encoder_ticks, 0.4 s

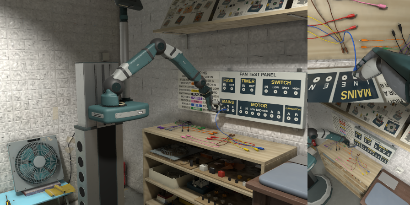R joints -69 44 88 11 -152, 335 650 169, 58 74 -34, -43 -7 -90, 1, tips 16 35 124, 16 58 126, 7 45 63. Torso joints 660. Base. Camera 1301 -877 457, -72 68 -14, 69 72 -1
1258,2552,3054,2178,321,1,16,35,124,16,58,126,7,45,63,660,0,0,2048

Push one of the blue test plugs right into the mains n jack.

1255,2563,3047,2174,322,0,18,42,122,17,51,123,7,45,64,660,0,0,2048
